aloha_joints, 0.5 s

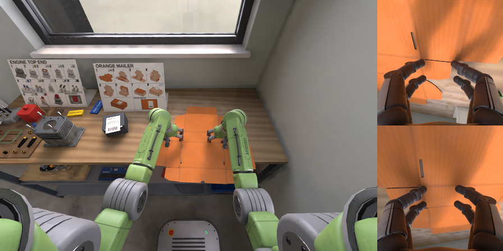R joints -1 -14 61 60 43 -111 -53, 556 -160 875, 26 13 -96, -4 99 12, 55, tips 19 -33 146, 18 38 147, -18 38 147, -18 -38 147. L joints -10 -16 81 32 34 -95 -52, 568 84 874, 27 -14 -95, 4 99 -13, 50, tips 19 28 145, 18 -38 146, -18 -38 146, -18 37 146. Torso joints 729. Base. Head 0 52. Camera 107 -1 1569, 62 0 -79, 0 -100 0
[-0.183, -0.287, 1.417, 0.553, 0.595, -1.666, -0.914, 0.40, 0.019, 0.028, 0.145, 0.018, -0.038, 0.146, -0.018, -0.038, 0.146, -0.018, 0.037, 0.146, -0.016, -0.240, 1.060, 1.040, 0.755, -1.942, -0.926, 0.44, 0.019, -0.033, 0.146, 0.018, 0.038, 0.147, -0.018, 0.038, 0.147, -0.018, -0.038, 0.147, 0.729, 0.000, 0.000, 0.000, -0.002, 0.906]

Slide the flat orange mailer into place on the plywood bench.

[-0.034, -0.377, 1.462, 0.603, 0.656, -1.709, -1.036, 0.47, 0.019, 0.037, 0.146, 0.018, -0.038, 0.146, -0.018, -0.038, 0.146, -0.018, 0.038, 0.146, -0.010, -0.241, 1.054, 1.038, 0.765, -1.930, -0.932, 0.43, 0.019, -0.033, 0.146, 0.018, 0.038, 0.147, -0.018, 0.038, 0.147, -0.018, -0.038, 0.147, 0.729, 0.000, 0.000, 0.000, -0.003, 0.906]
